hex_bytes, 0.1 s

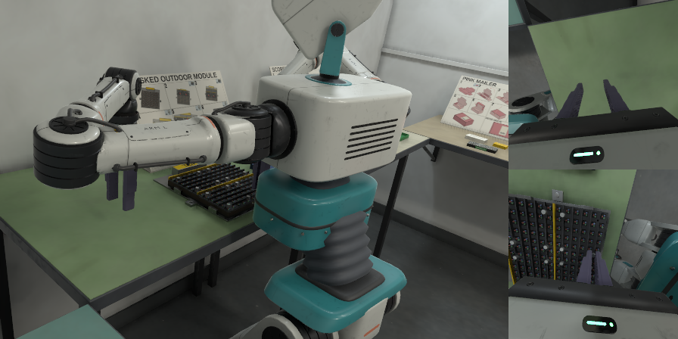R 77 496 1101, 0 100 0, 76 0 -64, 8. L -241 460 860, 0 100 0, -77 0 64, 50. Base. Camera 551, 5 38 92, 99 -13 0

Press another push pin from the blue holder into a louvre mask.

7FF800811800800800FFF8008008008008008009C2800800800
